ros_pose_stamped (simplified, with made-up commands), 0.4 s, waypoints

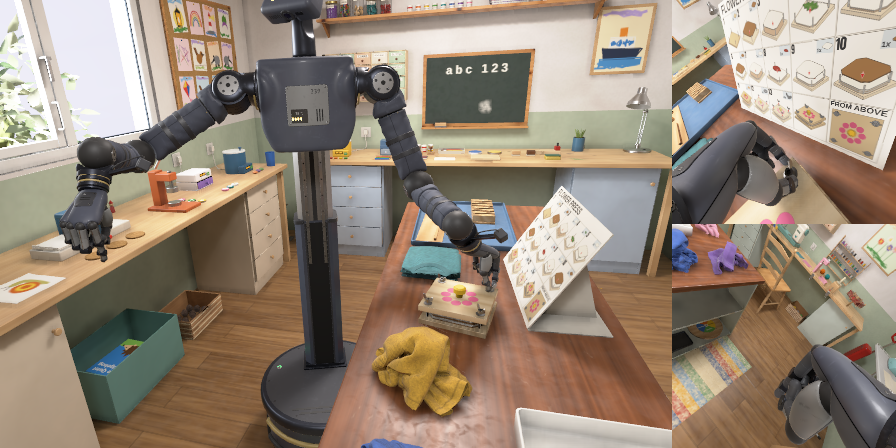R 579 -446 293, 0 -1 -100, 100 0 0, 0, tips 21 44 80, 17 48 125, 6 43 74, -10 40 66, -22 39 60. L 424 462 72, 14 12 -98, 65 -76 0, 7, tips 15 -31 125, 15 -62 126, 7 -44 74, -10 -40 66, -22 -39 60. Base. Camera 1413 5 629, -94 4 -34, 6 100 -5
right_pose: {position: {x: 0.5794, y: -0.4457, z: 0.2930}, orientation: {x: 0.707, y: 0.707, z: -0.003, w: 0.001}}
right_gripper: {position: 0.0000}
right_thumb: {thumb_x: 0.0208, thumb_y: 0.0442, thumb_z: 0.0805}
right_index: {index_x: 0.0172, index_y: 0.0480, index_z: 0.1246}
right_middle: {middle_x: 0.0062, middle_y: 0.0434, middle_z: 0.0744}
right_ring: {ring_x: -0.0102, ring_y: 0.0402, ring_z: 0.0663}
right_little: {little_x: -0.0219, little_y: 0.0390, little_z: 0.0598}
left_pose: {position: {x: 0.4236, y: 0.4621, z: 0.0722}, orientation: {x: -0.934, y: -0.345, z: -0.086, w: 0.032}}
left_gripper: {position: 0.0071}
left_thumb: {thumb_x: 0.0154, thumb_y: -0.0309, thumb_z: 0.1247}
left_index: {index_x: 0.0152, index_y: -0.0622, index_z: 0.1257}
left_middle: {middle_x: 0.0066, middle_y: -0.0436, middle_z: 0.0738}
left_ring: {ring_x: -0.0099, ring_y: -0.0402, ring_z: 0.0658}
left_little: {little_x: -0.0216, little_y: -0.0388, little_z: 0.0597}
base: {forward: 0.0000, left: 0.0000, turn_left: 0.000}

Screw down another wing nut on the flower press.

right_pose: {position: {x: 0.5780, y: -0.4453, z: 0.2941}, orientation: {x: 0.707, y: 0.707, z: -0.002, w: 0.002}}
right_thumb: {thumb_x: 0.0207, thumb_y: 0.0441, thumb_z: 0.0804}
right_index: {index_x: 0.0169, index_y: 0.0478, index_z: 0.1247}
right_middle: {middle_x: 0.0061, middle_y: 0.0438, middle_z: 0.0740}
right_ring: {ring_x: -0.0104, ring_y: 0.0396, ring_z: 0.0670}
right_little: {little_x: -0.0218, little_y: 0.0390, little_z: 0.0597}
left_pose: {position: {x: 0.4241, y: 0.4617, z: 0.0730}, orientation: {x: -0.994, y: 0.092, z: -0.066, w: -0.008}}
left_gripper: {position: 0.0068}
left_thumb: {thumb_x: 0.0152, thumb_y: -0.0305, thumb_z: 0.1247}
left_index: {index_x: 0.0150, index_y: -0.0621, index_z: 0.1257}
left_middle: {middle_x: 0.0065, middle_y: -0.0436, middle_z: 0.0739}
left_ring: {ring_x: -0.0099, ring_y: -0.0402, ring_z: 0.0659}
left_little: {little_x: -0.0214, little_y: -0.0387, little_z: 0.0596}
base: {forward: 0.0000, left: 0.0001, turn_left: 0.000}
